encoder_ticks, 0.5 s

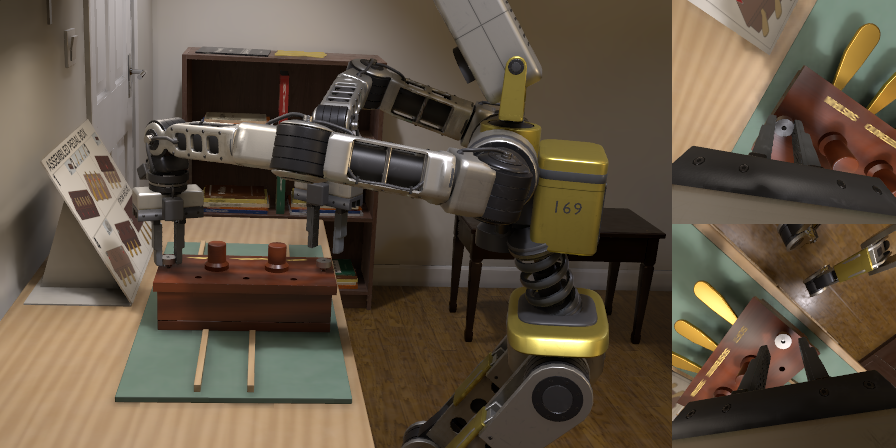R joints 108 -5 -96 91 -72 82 -157, 331 113 150, 0 0 -100, -95 32 0, 40. L joints 101 22 -110 54 108 -84 155, 589 190 118, 0 0 -100, -81 -58 0, 23. Torso joints 349. Base. Camera 27 1531 614, 19 -94 -28, -98 -21 5
3277,1987,954,3080,1226,2983,259,40,3200,2297,800,2663,3273,1096,3813,23,349,0,0,2048

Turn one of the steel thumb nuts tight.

3249,1984,928,3083,1204,2958,276,40,3199,2297,800,2662,3273,1096,3813,0,348,0,0,2048
